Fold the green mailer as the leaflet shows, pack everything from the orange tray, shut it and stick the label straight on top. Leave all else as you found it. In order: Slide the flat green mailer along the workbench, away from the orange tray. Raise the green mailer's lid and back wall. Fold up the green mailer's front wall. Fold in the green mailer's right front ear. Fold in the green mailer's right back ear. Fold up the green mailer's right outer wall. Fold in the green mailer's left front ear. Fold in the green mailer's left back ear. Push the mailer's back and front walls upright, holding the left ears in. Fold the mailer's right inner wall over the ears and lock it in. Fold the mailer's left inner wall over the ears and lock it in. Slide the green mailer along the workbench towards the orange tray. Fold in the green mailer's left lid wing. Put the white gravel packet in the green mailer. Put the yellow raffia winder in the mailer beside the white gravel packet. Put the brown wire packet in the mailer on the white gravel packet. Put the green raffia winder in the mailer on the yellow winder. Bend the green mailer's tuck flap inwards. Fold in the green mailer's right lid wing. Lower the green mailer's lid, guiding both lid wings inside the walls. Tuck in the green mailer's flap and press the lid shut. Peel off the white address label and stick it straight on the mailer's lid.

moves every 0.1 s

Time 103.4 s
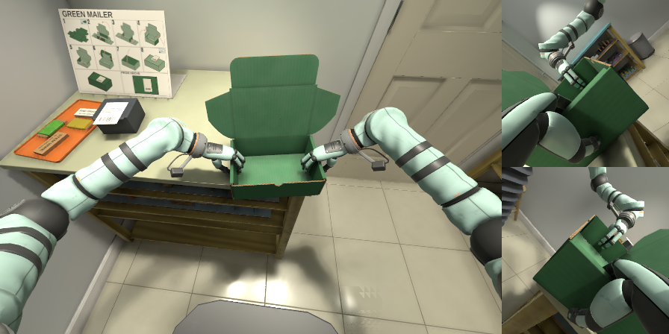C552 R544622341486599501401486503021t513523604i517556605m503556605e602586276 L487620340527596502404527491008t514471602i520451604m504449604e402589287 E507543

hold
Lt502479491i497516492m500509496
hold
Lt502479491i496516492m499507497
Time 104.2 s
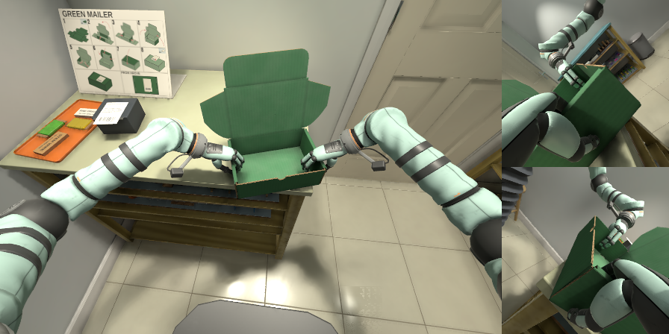C552 R544622341486599501401486503021t513523604i517556605m503556605e602586276 L487620340527596502404527491004t513469603i514453604m503453603e402589287 E507543

hold
L501502499500501503500t502484494i503511496m500504498
L501505499500502505500t501489496i503508497m500503499
L501510499500502504500t501492498i502507498m500502499
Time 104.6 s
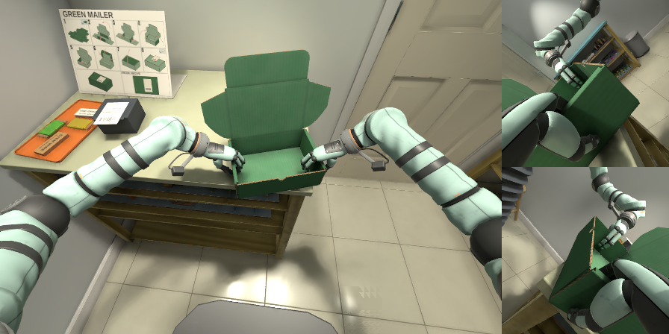C552 R544622341486599501401486503021t513522604i517556605m503556605e602586276 L487621341523597502403523493004t514469602i517452604m504452603e403588289 E507543

L501515498500501503500t500495499i501506498m500502499
Rt500501501 L501518498t500494498i500505498m500501500
L501517499t500495499m500500501
L500512499t500495499i500504499
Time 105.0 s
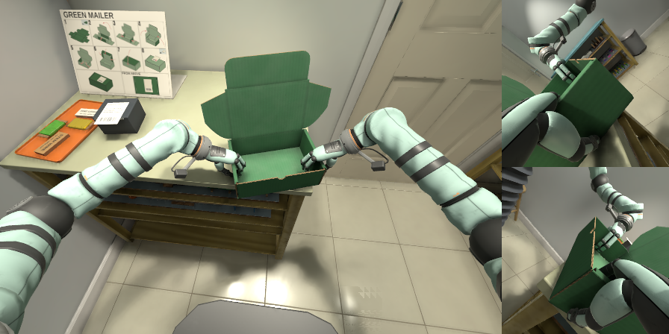C552 R544622341486599501401486503021t512522605i517556605m503556605e602586277 L487624341521598502403521493005t514469603i517451604m504452604e404589290 E507543

Rt500502500 L500513499t500496499
Li500503499
Lt500496499
Rt501501499
hold
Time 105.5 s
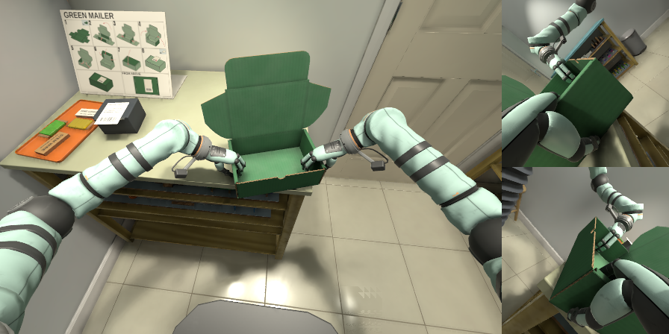C552 R544622342486599501401486503020t512523605i517556605m503556605e602586277 L487624341521598502403521493006t514470603i518451604m504451605e404589290 E507543

R500498502500499500500 Lt500495499i500504499
R500496510500494501500 Lt500491497i500507498m500502499
R500495518500489502500 Lt500490497
R498497524500489501500
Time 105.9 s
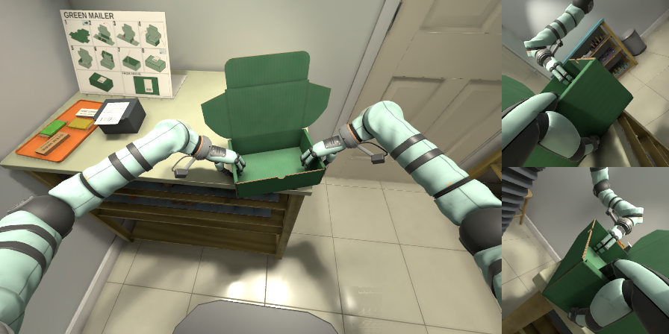C551 R544621346484599499401484494020t513524604i517556605m503556605e597584282 L487624341521598502403521493005t514469603i518452604m504452604e404589290 E507543

R496499525500491500500t500502500i500497500m500497500 L500511499
R498500515t500504500i500495500m500494500 L500506499
R499501505500500501500 L500499499
R500501500t500504500i500495500m500494500 L501496498
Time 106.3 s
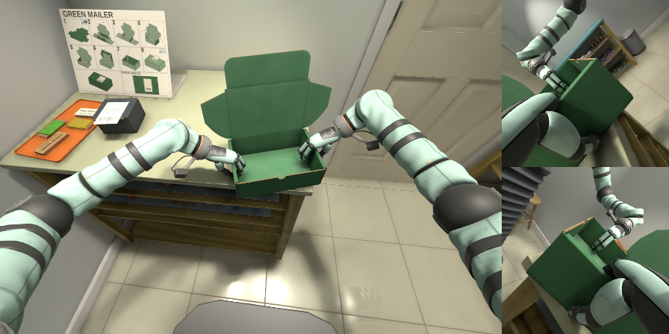C552 R543622352483599497402483487013t513527604i517552605m503551606e589580288 L487623340521598502402521493005t514469603i518451605m504452604e404588289 E507543

R501501497500501501500t500503500i500495500m500494500 L501494498
R503499489500504500500t499499500i500495500m500494500 L502494496500502500500
R504498481500507500500i500494500m500499499 L503496495500504500500
R504499477500508500500i500494500 L505497494501505499500
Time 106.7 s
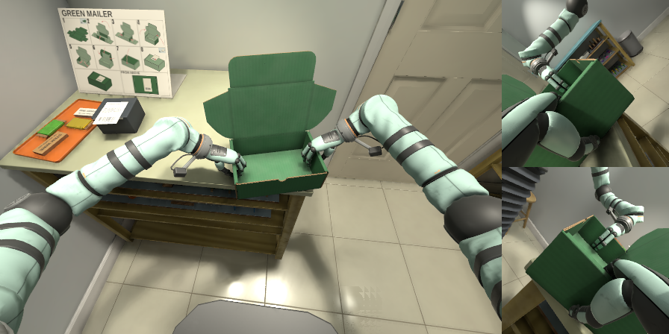C552 R544622348483598498402483491008t513527605i518548606m503547606e595583283 L487622339520598501402520495005t514469603i518451605m504452604e404588289 E507543

R505500478500508500500t500503500i500497500m500497499 L505498494501505499500
R505500479500508501500t501509498i500496498m500495499 L504498495500505499500
R504499479500508501500t502515495i499493495m500493498 L504498495500505499500
R504499478500508500500t502517494i499492495 L504499495500505499500
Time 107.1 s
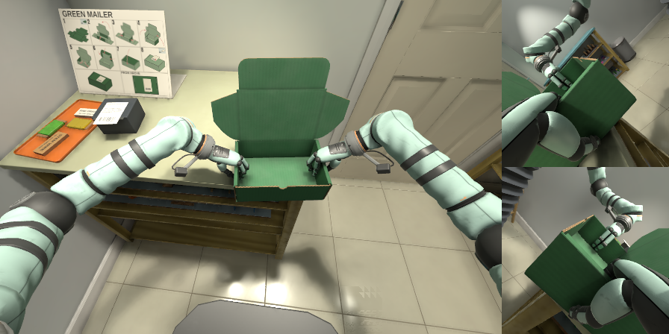C552 R546622338483598501402483505006t512526605i517544606m503545605e605587273 L489622337520598500402520503005t513470603i518452605m504452604e405588290 E507543

R504499478499507500500t502518494i499491495m501493497e518502480 L504498494500505500500
R504499478499507501500 L504498494500505500500
R503499480500507501500t502517495 L503499495500505499500
R502499488500504500500 Lt502488496i499507497m500504498
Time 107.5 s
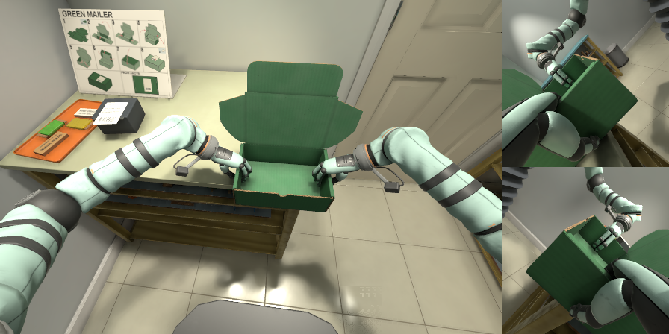C552 R548622330483598503403482515005t512528604i517544605m504545606e613588263 L491622335520598498403520510005t513469603i518452605m504451605e407588291 E507543

hold
hold
hold
L500498499
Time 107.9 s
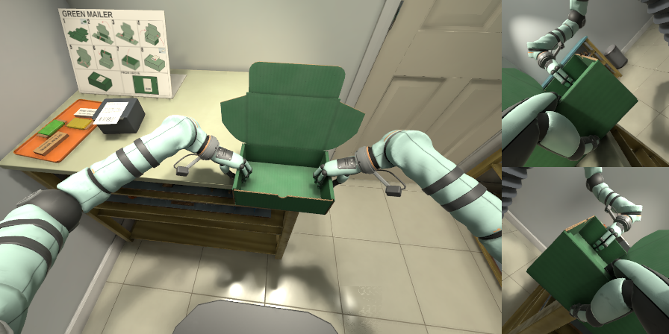C552 R548622329483598503403483517004t512528605i517545605m504546606e614588262 L491622335520598498403520511005t513469603i518452604m504451605e407588291 E507543

hold
hold
R501499499
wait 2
Rt501515495m500491496
B502506500
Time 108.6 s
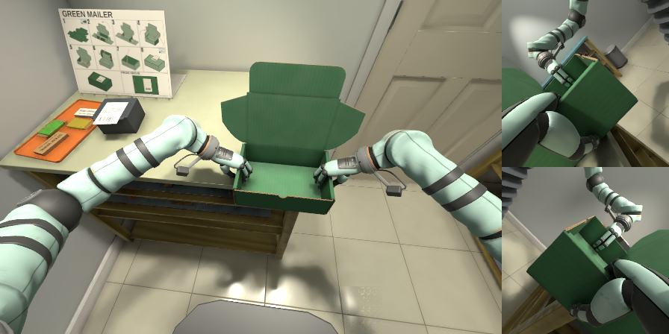C552 R548622329483598503403482517004t512528604i517545605m503546606e614588262 L491622335520598498403520511005t513469603i518452604m504451605e407588292 E507543

B506516500
B511526500
B515536501
B519545501
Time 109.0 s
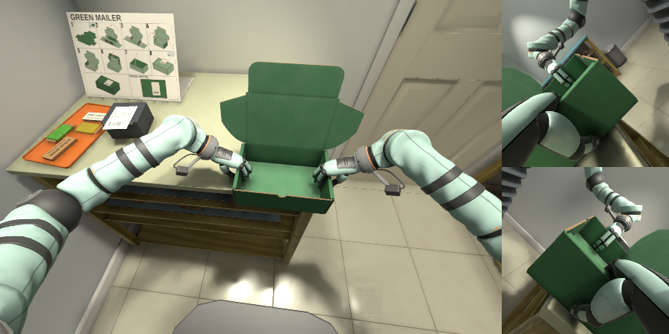C552 R547622329483598503403482517004t512528604i517545605m503546606e614588262 L490622336520598498403520511005t513469603i518451605m504451605e408588291 E507543

B522551501
B523555501
B523558501
B524558501
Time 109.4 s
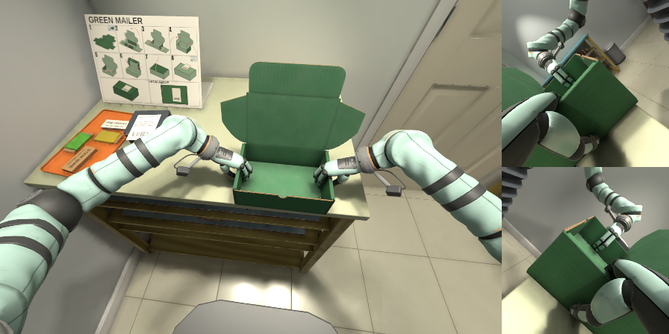C552 R548622329483598503403482517004t512528604i517545605m503546606e617588261 L491622335520598498403520511005t513469603i518451605m504451605e410588290 E507543

B523556501
B521552501
B519546501
B516538501
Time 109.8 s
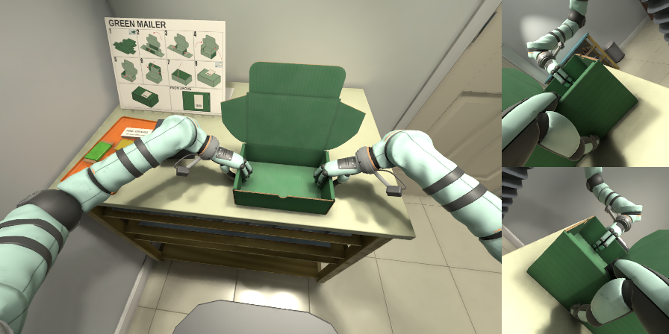C552 R549622328483599503403483517004t512528604i517545605m503546606e617588261 L492622335521598498403521511005t513469603i518451605m504451605e410588290 E507543

R503499498500501501500 B512529501
B508519501
Ri500491497m501490495 B503508500
hold
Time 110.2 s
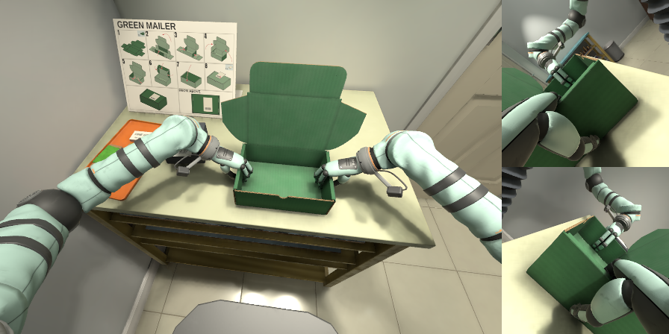C552 R549622328483598503403483518004t512528604i517545606m503546606e615588261 L492622334521598498403521511005t513469603i518451605m504451605e408588291 E507543

hold
hold
hold
hold
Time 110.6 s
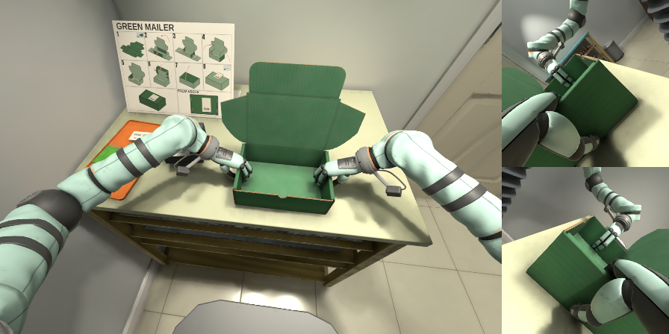C552 R548622329482598503403482518004t512528604i517545606m503546606e614588262 L491622335520598498403520511005t513469603i518451605m504451605e407588292 E507543

hold
hold
hold
Rt501509497i500495498m501494497 L500498499500500500500t501494498i500504499m500503499
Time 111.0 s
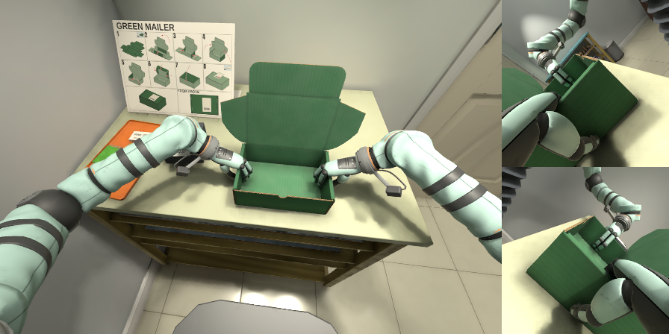C552 R548622329482598503403482518004t512528604i517545606m503546606e614588262 L491622335520598498403520511005t513469603i518451605m504451605e407588292 E507543

Rt500501500i500499500m500499500 Lt500499500i500501500m500501500
Rt500499500i500501500m500501500 Lt500501500i500499500m500499500
R500498499500500499500t500498500i500502500m500502500 L500496499t500502500i500499500m500498500
R501498499499499494500t500498500 L501486499t500502500i500498500m500498500
R501498499498498490500t500497500i500502500m500502500 L501477498t500502500i500497500m500497500
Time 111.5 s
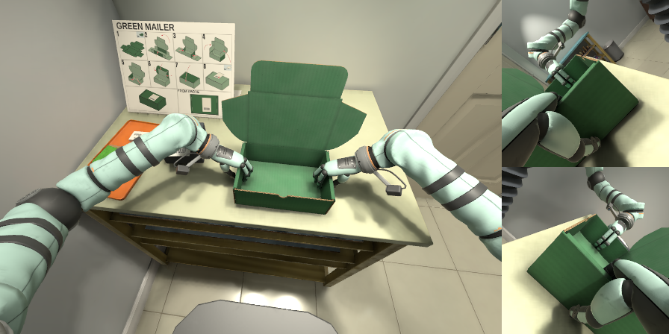C552 R549622329484599503403484517009t512526605i517547606m503548606e614587263 L491621335520598498403520511009t513471603i518450605m504449605e407587292 E507543

R500498499499499492500t500493500i499512500m500509500 L501479498t500509500i500491500m500491500
Rt500488500i499519499m500512499 L500481499t500517500i500484499m500487500
R498499499t501485499i499518497m501517497 L500474499t500524500i499477499m500486501
R497499499i501513498m500515498 L501467498m500484500
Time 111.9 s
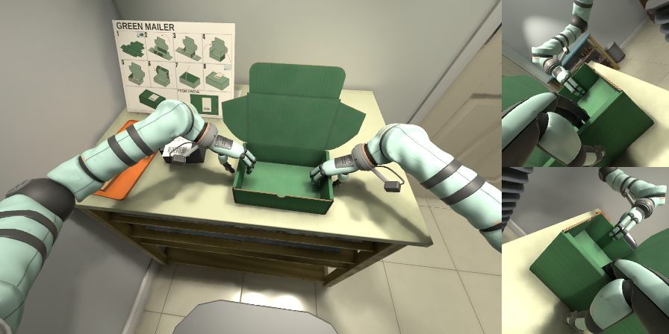C552 R549622329493600501402493516034t512516605i517564606m503561606e614585266 L492610335520598498403520511039t513487604i518434605m503437605e406582295 E507543

R496502499499500496500t501494500i501505500m500509500 L501470499t500511500i500490500m500487500
R496506499499500491500t500498500i501501501m500503501 L498476500500500499500i500498501
R497508500499500493500 L482478504499499495500
R498507499m500499500 L466478508499498491500
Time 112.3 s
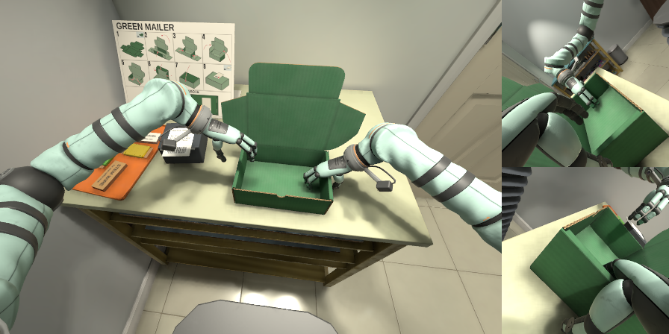C552 R547624329501600500401501516047t513510604i518569605m504569605e612584268 L489599336523597498403523510061t513498604i518424605m503425605e402576295 E507543

R500507498 L455486512499498489500t500499500
L451495516499498489500
L452499521499498489500
L457500527499498489500
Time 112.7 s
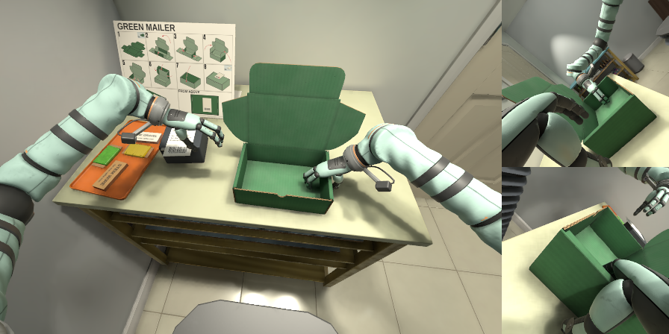C552 R547624330500600500401500517045t513510604i517568605m503568605e612585269 L469595343540592498409540507060t512497604i518425605m503424605e394578288 E507543

L476500538499498489500
Ri501501501 L497500546499498490500e535505527
Rm501502501 L516500543499498494500e544503531
Ri501502501 L528500532e542498527
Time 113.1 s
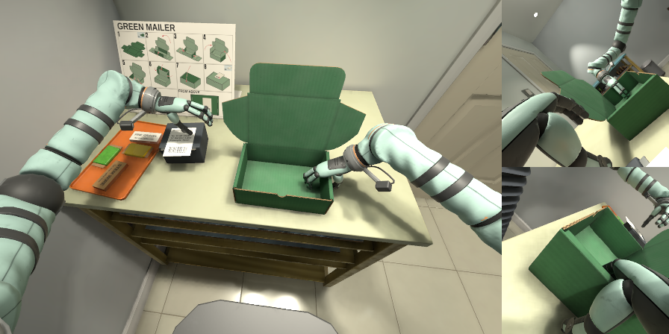C552 R547624329500600500401500517045t513510604i518567605m504567605e612585269 L465595361553585498415553504060t513497604i518425605m503424605e406579296 E507543

Rm500503501 L530500514e527499516
L526500499e511504505
L516499495e504504501
Ri501502500
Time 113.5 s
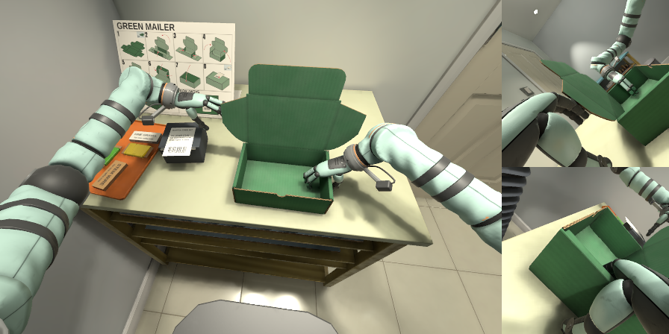C552 R547624329500600500401500517046t513510604i518568605m504568605e612585268 L475595364553585498415553503059t513497604i517425606m503424605e412580300 E507543

Rm500503501
hold
Li501499500
Ri501503501
L501500500
Li500499499
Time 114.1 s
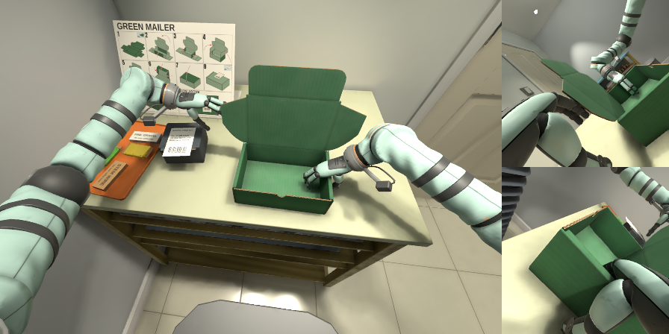C552 R547624329500600500401500517046t513510604i518568605m504568605e612585268 L476596364553585498415553503060t513497604i518424606m503424605e412580300 E507543

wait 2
Rm499503501
Li500499500
R500507499 L499497493500501500500
R500509499 L495496482500502500500
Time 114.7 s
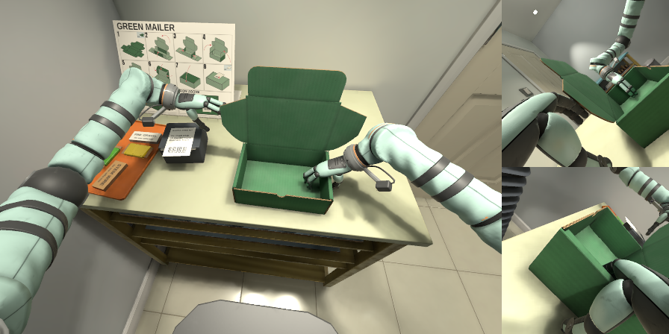C552 R547624330500600500401500517046t513510604i518568605m503569605e612585269 L475595362553585498415553504060t513497604i518424605m503424605e411580299 E507543

R501510499m500503501 L495497472
L500499466i500500501
Ri500504500 L509499467
L520498472
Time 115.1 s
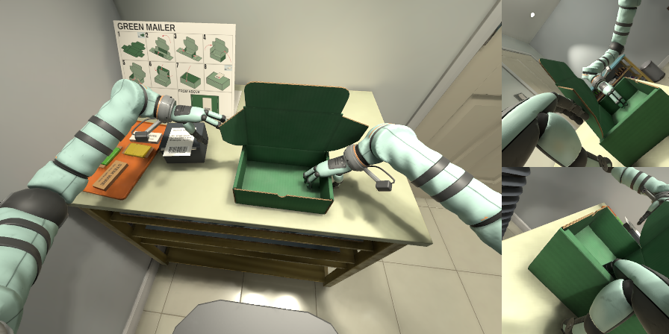C552 R548624330500600501401500516046t513510604i518568605m503569605e612585269 L477595348552585498415553504058t513497604i517427606m503424605e403585291 E507543

L527497481i502497500
Ri500505501 L531496490i502495500
Rm500502502 L533495499i502495499
L532496506i500498499
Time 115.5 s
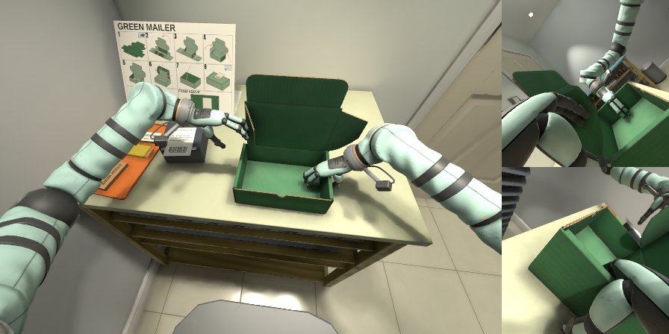C552 R548624330500600501401500516046t513510604i518568605m503569605e612585269 L488594345553585497415553505059t513497604i518423606m503427605e406587293 E507543

L517497506i499501500
L490498500i499501500m500496500
Ri499505500 L469500501
Ri499505500 L461501510m500497500
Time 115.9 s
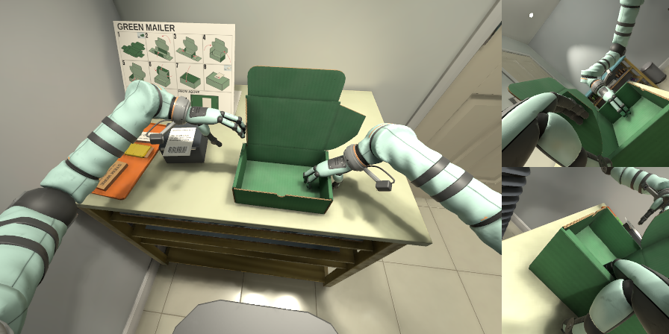C552 R547624330499600501401499516047t513510604i518568606m503570605e612585269 L484593347553585497415553505060t513497604i518424605m504424605e405587293 E507543

Rm500501501 L469500514
L486500508m500501500
L498500502500500500500
Rm500501501
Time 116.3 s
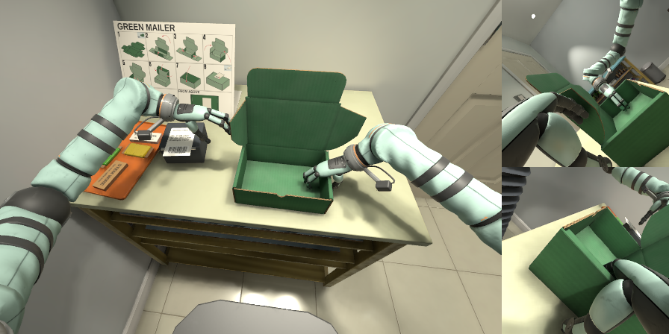C552 R547624330499600501401499516047t513510604i518568605m503570605e612585269 L478594350553585497416553505060t513497604i518424605m504424605e404585292 E507543

Ri499506500
hold
Rm501500501
L500499501
hold
L500500501
Rm501499501
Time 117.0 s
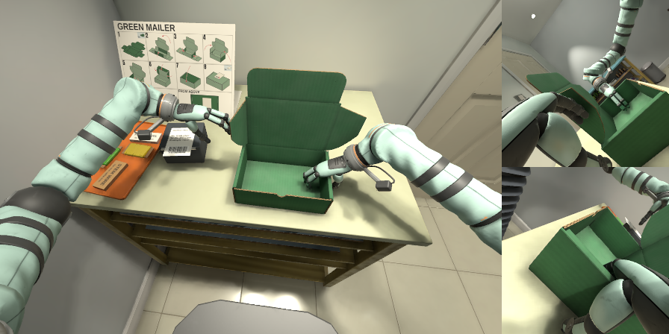C552 R547624330499600501401499516047t513510604i518568605m503570605e612585269 L478594350553585497415553505060t513497604i518424605m504424605e404585292 E507543

hold
R501508499 L497499501499499501500t500495500i500503500m500503500
R501498498m501499502 L481500508497490504500i500505500m500505500
R501488498t500497500i499509500m501502502 L464502516495480506500i500505500m500505500
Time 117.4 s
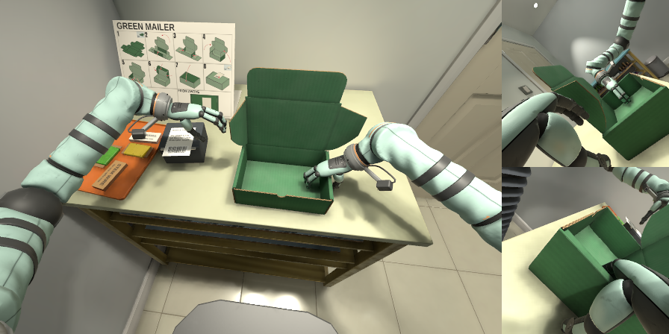C552 R547623329501600500401501516049t513510604i517573605m504570606e612584268 L472594352550587500413550494053t513493604i518428605m504427605e401584290 E507543

R500482499t500492500i500508499m501508501 L457501518494475507500t500497500i500502500m500501500
R499480498t500487500i501510500m500513499 L455501518494475509500t500491500i500504500m500502500
R500473498t500484499i501511499m499517498 L456501518494475509500t500499500i500501500e479480489
R501465499t500486499i500509500m499513499 L457502519493475508500
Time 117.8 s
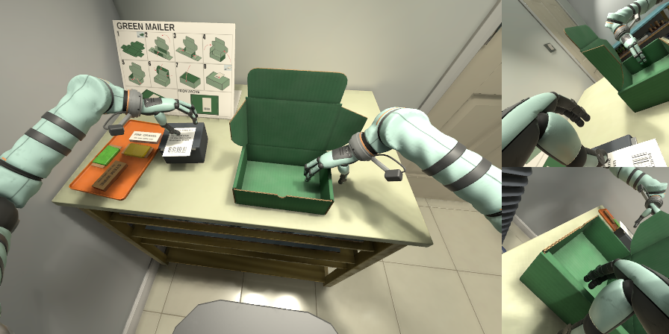C552 R548613329502600500401502516077t513496604i518585605m504584606e614579270 L452596361537593508418536456046t513488604i517431605m504430605e390577284 E507543

R501468499i500505499m499508499 L457502519493475508500
R502473499500501502500 L457503520494475509500
R513468497500504511500 L457502520494475509500
R525461495499508521500 L457502520494475509500
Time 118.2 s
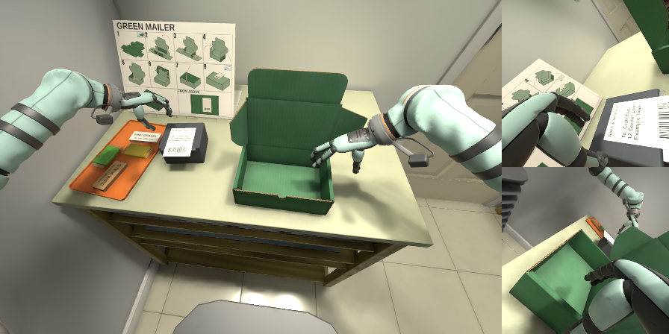C552 R551598328491600500403491521081t512489603i518586605m503589605e618572269 L432598370522597509438521424048t513491604i517430605m504430605e385569281 E507543

R531459493499510526500 L458505519494475509500
R532458493500511526500 L461510518494475509500
R530458495500511526500 L466521517493475509500
R527459500500510526500 L471531515493476509500
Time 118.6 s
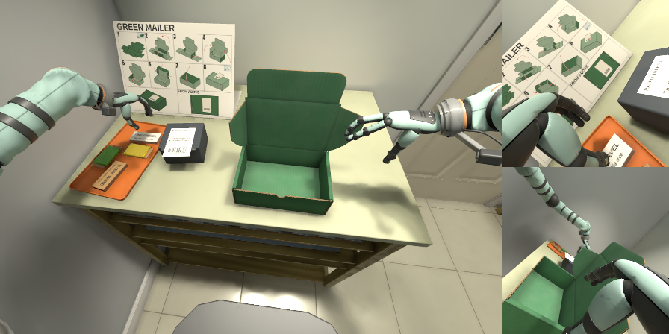C552 R563579327453588504418455536081t512489603i518586605m503589605e626572255 L414605379507600504469505405048t513491604i517430605m504430605e385564284 E507543

R518462514500510526500 L480530511495480507500
R507466527500511526500 L489522506497486505500
R498472536500511526500e477529522 L496513502499493504500
R492479539500510526500e469533527 L499504500500497502500
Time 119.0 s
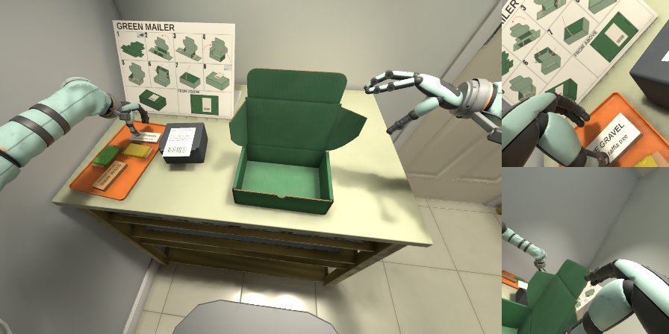C552 R564565340424564514448429547081t512489603i518586605m503589605e622579257 L409614381500600500486500401048t513491604i518430605m504430605e388566286 E507543

R491485533500509521500e473525523
R494489523500507515500
R497494511500504508500 L501498498500501500500
R499497503
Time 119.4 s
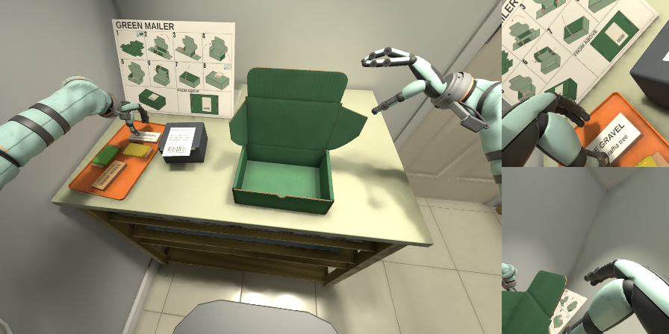C552 R561560348415550519465421550081t512489603i518586605m503589605e614586263 L409614381500600500487500401048t513491604i518430605m504430605e388566286 E507543

hold
hold
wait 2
L500498498
hold
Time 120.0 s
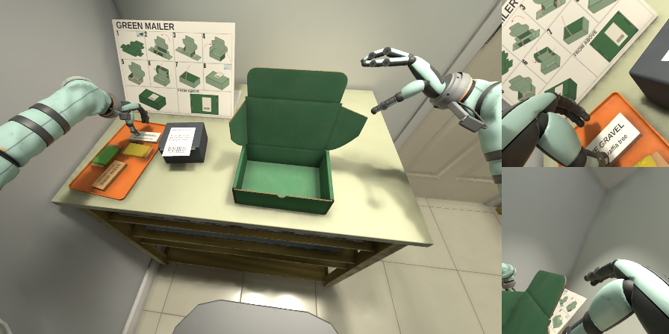C552 R561560349415549520466421550081t512489603i518586605m503589605e614586263 L409614381500600500486500401048t513491604i518430605m504430605e388566286 E507543

L500498498
hold
hold
L499511498500499500500t500501500
L498523498500498500500
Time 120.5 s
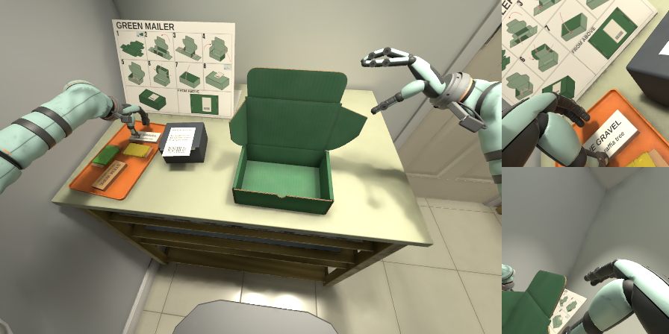C552 R561560349415549520466421550081t512489603i518586605m503589605e614586264 L409617380500600500487500401048t513491604i518430605m504430605e388567286 E507543

L498521499
L499513499
L500507499
L501503499
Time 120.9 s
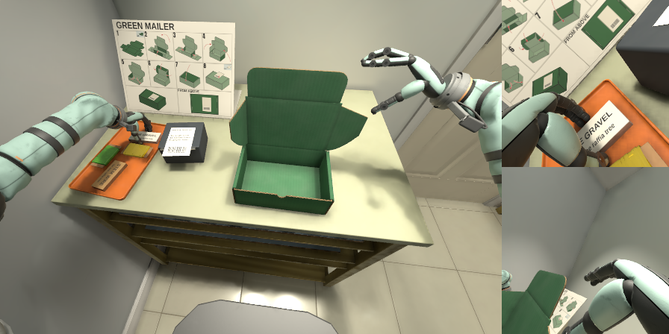C552 R561560349415549520466421550081t512489603i518586605m503589605e614586264 L408623380500600500488500401049t512491604i518430605m504430605e389571286 E507543

hold
hold
Lt500497500i500503500m500503500
Lt500494500i500505500m500505500
hold
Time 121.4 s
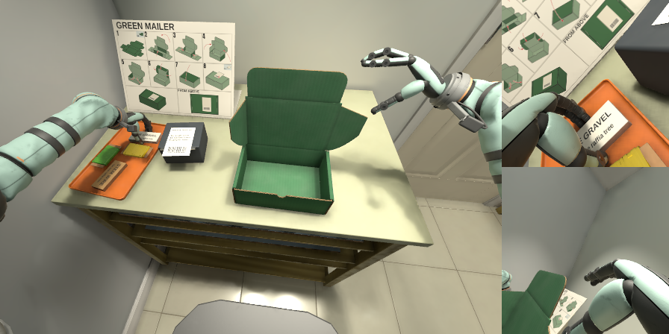C552 R561560349415549520466421551081t512489603i518586605m503589605e614586264 L408624380500600500488500401043t513488604i517433605m504433605e389571286 E507543

Lt500495500i500505500m500505500
Lt500496500i500505500m500505500
Lt500499500i500501500m500501500
Lt500494500i500503500
Lt501490499i500505499m500502499
L500498499t501488499i500506499
L500495499t501488498i500508499m500505499
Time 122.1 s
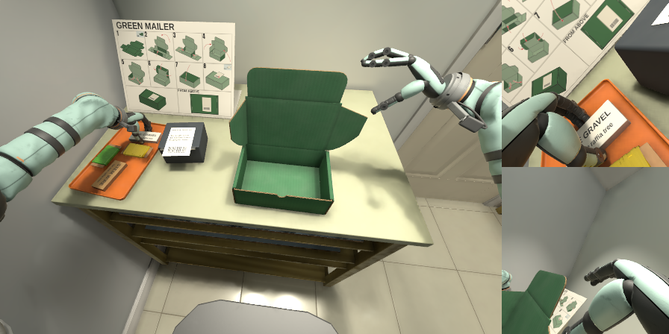C552 R561560349415549520466421550081t512489603i518586605m503589605e614586264 L408623380500600500488500401038t513486604i518436605m504435605e389571286 E507543

L500490499
L500484498
L501480498
L501481499
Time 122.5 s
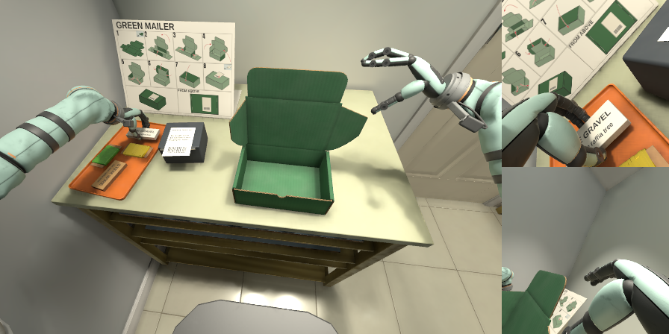C552 R561560349415549520466421551081t512489603i518586605m503589605e614586263 L408619380500600500488500401037t513485604i518436605m504435605e388568285 E507543

L500486499
L500492499
hold
hold
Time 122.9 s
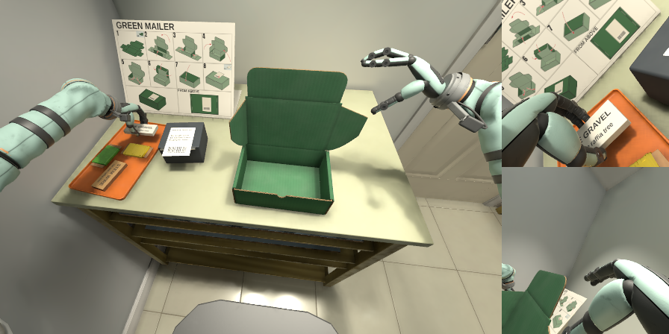C552 R561560349415549520466421551081t512489603i518586605m503589605e614586263 L408615380500600500488500401037t513485604i518436605m504435605e388567285 E507543

hold
L512473492500506500500
L525450484500512500500
L537455474500514500500
